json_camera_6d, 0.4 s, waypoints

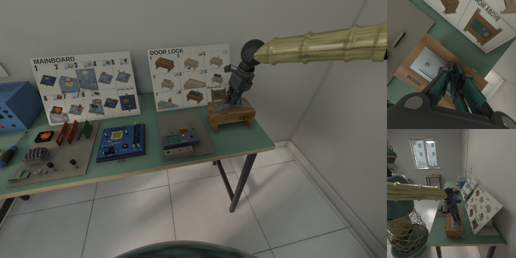R 175 -136 786, -15 56 81, 83 -38 42, 8. Camera 1343, 0 -74 -68
{"arm": {"position": [0.175, -0.136, 0.786], "rotation": [-0.543, -0.733, 0.408, 0.826, -0.379, 0.418], "gripper": 0.008}}

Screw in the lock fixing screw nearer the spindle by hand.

{"arm": {"position": [0.186, -0.136, 0.786], "rotation": [0.152, -0.833, 0.532, 0.988, 0.109, -0.111], "gripper": 0.000}}
